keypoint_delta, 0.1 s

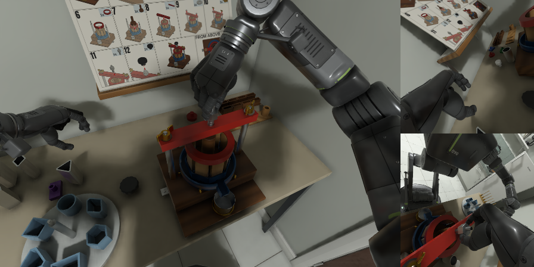R 30 288 329, -12 99 9, -58 0 -81, 13, tips 15 27 124, 15 65 125, 7 45 63, -10 42 56, -22 42 51. L -332 397 344, 10 97 24, -36 26 -90, 44, tips 15 -17 125, 23 -77 126, 6 -76 125, -10 -41 66, -21 -39 60. Base. Head -13 43. Camera 578, 1 74 67, 100 -2 0

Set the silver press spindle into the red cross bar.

R499500500494500489508500511t501514496i502487496m500499500r500500500l501499500 L500500500502499504498501496t500500500i500500500m500500500r500500500l500500500 B500500500
